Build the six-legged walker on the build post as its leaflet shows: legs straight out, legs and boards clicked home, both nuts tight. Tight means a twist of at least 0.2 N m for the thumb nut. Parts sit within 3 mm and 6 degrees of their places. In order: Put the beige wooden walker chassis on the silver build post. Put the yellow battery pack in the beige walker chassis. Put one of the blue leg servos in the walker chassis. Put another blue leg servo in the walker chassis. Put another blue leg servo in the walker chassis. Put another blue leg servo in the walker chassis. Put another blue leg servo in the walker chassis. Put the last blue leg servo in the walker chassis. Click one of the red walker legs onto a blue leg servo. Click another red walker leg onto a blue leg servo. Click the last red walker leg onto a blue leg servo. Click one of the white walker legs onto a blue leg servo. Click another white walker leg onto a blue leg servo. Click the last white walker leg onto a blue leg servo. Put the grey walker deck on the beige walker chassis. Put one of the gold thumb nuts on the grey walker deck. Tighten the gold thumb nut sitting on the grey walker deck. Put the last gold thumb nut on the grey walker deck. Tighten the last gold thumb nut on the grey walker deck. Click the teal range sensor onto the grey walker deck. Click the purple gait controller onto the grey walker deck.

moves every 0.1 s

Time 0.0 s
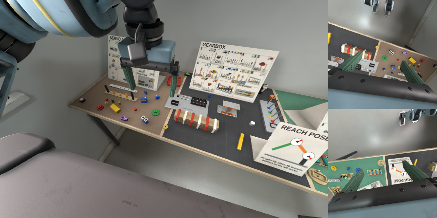C551 R639556244499600500403499526110e624506169 L489555311500600500403500525110e415516312 E515551

hold
E510497
E535490
E566482
E587477
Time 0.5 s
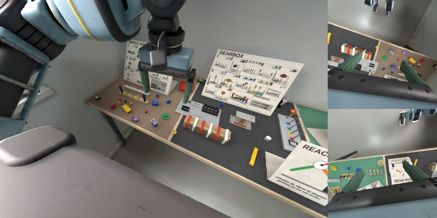C548 R639557219499600500409499542110e611507148 L503556311500600500409500541110e430517324 E525548

E589476
E568482
hold
hold
hold
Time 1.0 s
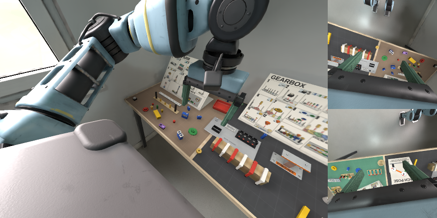C544 R630559179500600501425499566110e584509118 L526557306499600500424500565110e459518339 E541544

hold
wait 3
E494500
E475500
E446500
E415500
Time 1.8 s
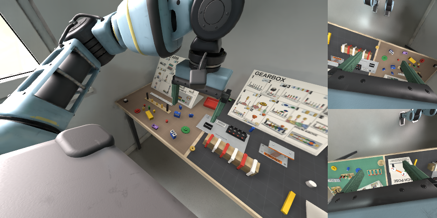C544 R634559191499600500419499559110e593509126 L519557308500600500419500558110e450519335 E536543

E386500
E364500
E349500
E345500
E349500
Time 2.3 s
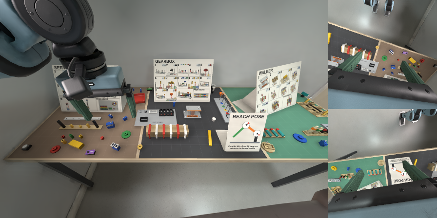C544 R625559291499600500400499490110e638509215 L461557302500600499401500490110e392519276 E494543

E364500
E386500
E416500
E449500
hold
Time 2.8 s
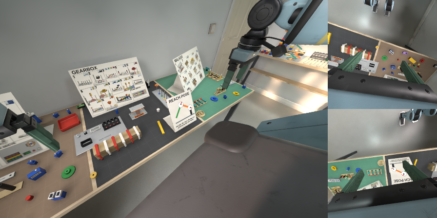C544 R567559352499600500424499435110e621509297 L427557268500600499424500435110e384519207 E460543

hold
hold
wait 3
E502500
E516502
E544506
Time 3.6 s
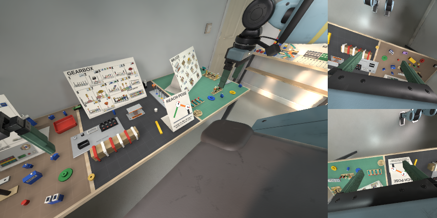C544 R567559352499600500424499435110e621509297 L427557268500600499424500435110e384518207 E460544

E578511
E605514
E618516
E611515
E587512
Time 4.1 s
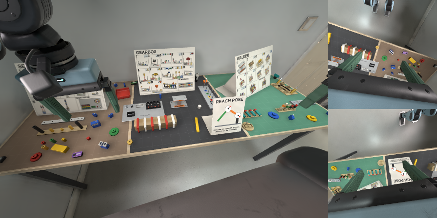C548 R619557302499600500402499482110e638507228 L455556299500600499402500481110e388517267 E490548

E552507
hold
hold
hold
hold
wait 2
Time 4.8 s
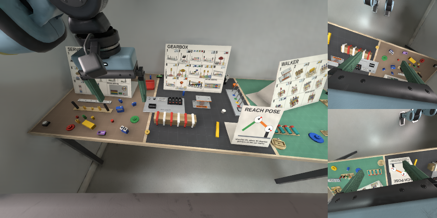C549 R630557280499600500400499500110e636507203 L469555306500600499400500499110e397517287 E500549

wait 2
R501501501500501501500
R503503501501502502500e504509500
R504505502502502503500e506515499
R505506503502503504500e507517501
R505507505502503505500e508519503
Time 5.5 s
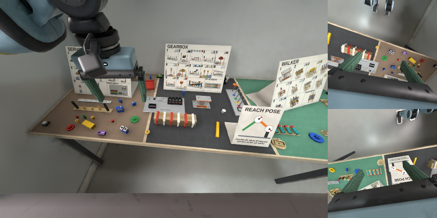C549 R632558280495600502400495504110e638512203 L469555306500600499400500499110e397516287 E500549

R504509507502503505500e509522504
R503511508501503505500e509525507
R502511511501503506500e509527510
R499511514501503506500e508527513
R497511517501502506500e507527516
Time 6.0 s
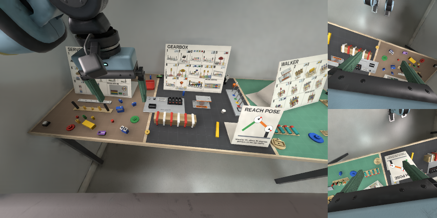C549 R633564286484599506402484509110e643526208 L469555306500600500400500499110e396517287 E500549

R495511520501501506500e506527522
R493508523501500505500e505525526
R490506525500499503500e503522530
R488503527500499502500
R486501528499499502500
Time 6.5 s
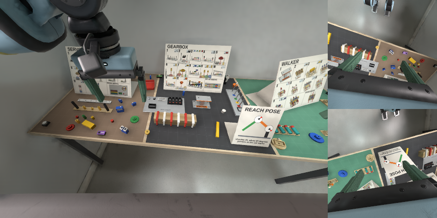C549 R630567297476597506403476509110e645539222 L469555306500600499400500499110e397517287 E500549

R485497528499498500500e496508536 Le500500499
R484495528499497498500e495501535 Le501500500
R484492527499497496500e493498535
R484492524499497495500e492496534
R485490522499497494500e492491528
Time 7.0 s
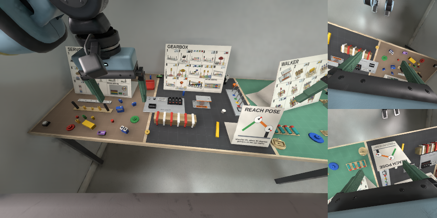C549 R620565314480598503402479504110e641540242 L469555306500600499400500499110e397517287 E500549

R488488520499497493500e491488526
R490488518499498492500e491486524
R491488515499498492500e491488520
R492488512499499493500e492489517
R494490510500499494500e492489513 Le501499500
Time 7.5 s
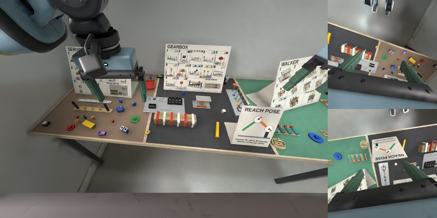C549 R615559323493600500400493501110e636534254 L469556306500600500400500499110e397517287 E500549

R496491508500499495500e494490508
R498493505500500496500e495493508
R498495503500500497500e497496504
R499499501e499499501
Re500499499
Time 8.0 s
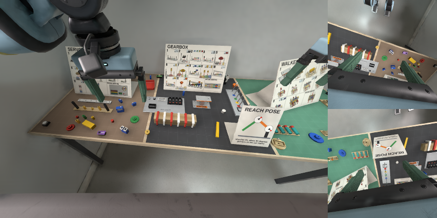C549 R613555325500600500400500500110e634530258 L469555306500600499400500499110e397516287 E500549

hold
hold
L499500500
L494502501
L487505501500501500500
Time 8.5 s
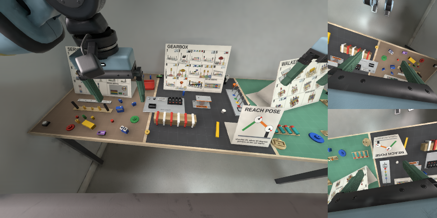C549 R613555325500600500400500500110e634530257 L467556306500600500400500500110e396517287 E500549

L475509502
L466512503500502500500
L459514503500503500500
L456515503500503500500
L456515504500502500500e467514474
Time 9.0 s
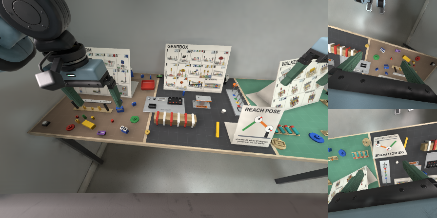C549 R613555325500600500400500500110e634530257 L446563308500600500400500504110e380525278 E500549

L456515504500502500500e470513473
L456515504500502500500e473514473
L456516504500503500500e475513472
L458515503
L463513503501502501500
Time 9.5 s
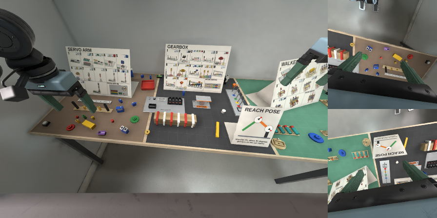C549 R613555325500600500400500500110e634530257 L423571309501600500400501508110e366532263 E500549

L473510502
L483506502
L492502501
L497500501500500500500
L500500500
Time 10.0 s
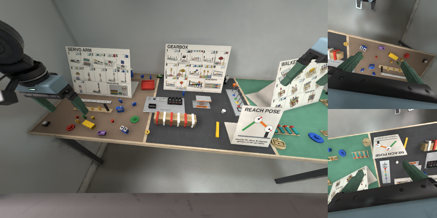C549 R613555325500600500400500500110e634530257 L416574310500600500400500509110e362534257 E500549

hold
hold
B501498500
B502496499
B503493499
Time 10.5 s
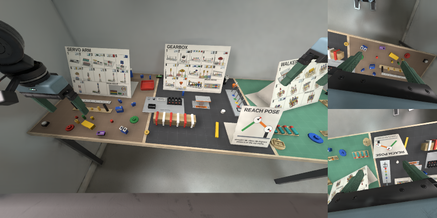C549 R613555325500600500400500500110e634530257 L416574310500600500400500509110e362535257 E500549

B505489498
B506486498
B507483498
B509480497
B510478497
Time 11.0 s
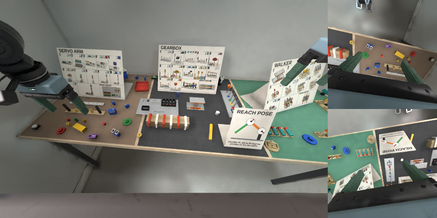C549 R613555325500600500400500500110e634530258 L416574310500600500400500509110e363535258 E500549

B511476496
B512473496
B513471496
B514469496
B514467495
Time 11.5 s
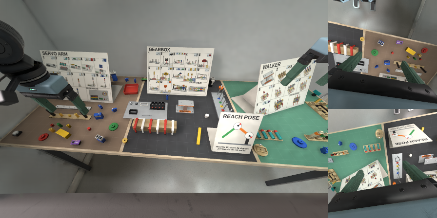C549 R613555325500600500400500500110e632530257 L416574310500600500400500509110e360535256 E500549

B515466495
B516465495
B516463494
B517462494
B517462494
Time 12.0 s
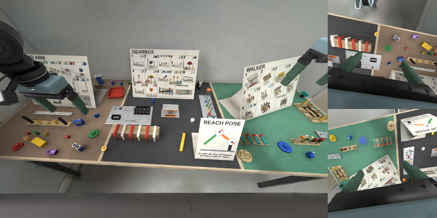C549 R613555325500600500400500500110e632530257 L416574310500600500400500509110e360535256 E500549

B517461494
B517461494
B517461495
B517462495
B517463495
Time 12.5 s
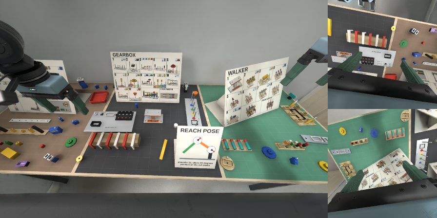C549 R613555325500600500400500500110e631530257 L416574310500600500400500509110e360535256 E500549

B516464494
B515464494
B515466495
B515467496
B514469496
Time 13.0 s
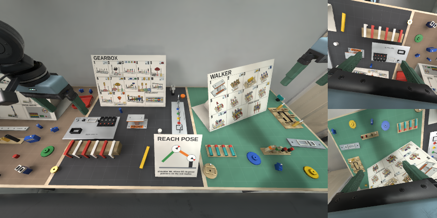C549 R613555325500600500400500500110e632530257 L416574310500600500400500509110e360534256 E500549

B513471496
B512474496
B510476496
B509479496
B508481497
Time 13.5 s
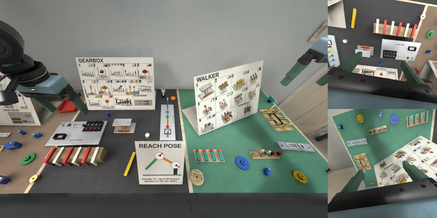C549 R613555325500600500400500500110e632530257 L416574310500600500400500509110e361535257 E500549

B507484498
B506487498
B505490498
B504493499
B502496500
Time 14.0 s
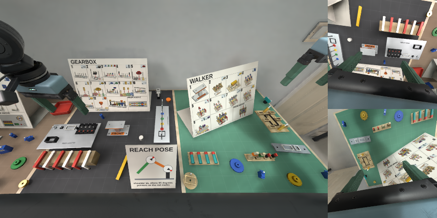C549 R613555325500600500400500500110e634530257 L416574310500600500400500509110e362534257 E500549

hold
hold
hold
hold
hold
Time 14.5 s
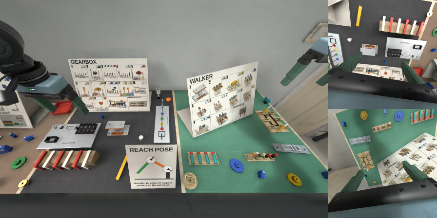C549 R613555325500600500400500500110e634530257 L416574310500600500400500509110e362535257 E500549

R505506502
R510513503
R518523506500499500500
R524531508
R528536510500499500500
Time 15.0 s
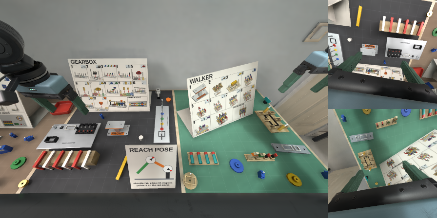C549 R622567329500600500400500499110e635533256 L416574310500600500400500509110e362535258 E500549

R530538510
R530539510500499500500
R530540510
R530540511501499499500e498508505
R530539511501499499500
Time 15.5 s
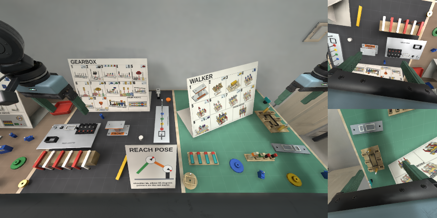C549 R639589335500600500400500497110e635539258 L416574310500600500400500509110e362535258 E500549

R530538510
R528539510500499500500
R523537509
R516533506501499499500
R509523503
